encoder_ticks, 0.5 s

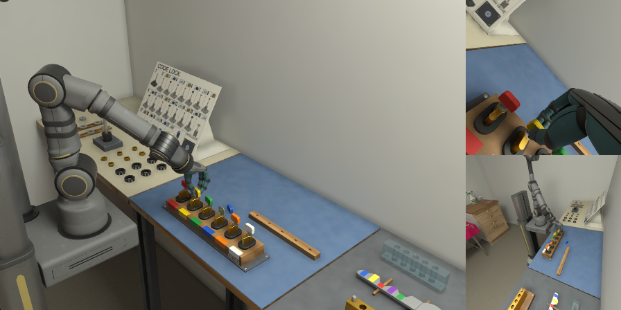R joints 30 -12 -11 140 47 31 -80, 350 -151 93, 1 0 -100, 100 1 1, 7, tips 14 29 105, 16 49 106, 3 48 105. Torso joints 511. Base. Camera -335 -1098 823, 58 67 -47, 75 -66 1
2394,1916,1920,3638,2588,2404,1143,7,14,29,105,16,49,106,3,48,105,511,0,0,2048

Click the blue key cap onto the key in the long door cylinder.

2420,1880,1956,3587,2492,2452,1279,19,13,24,105,18,55,106,3,54,106,511,0,0,2048
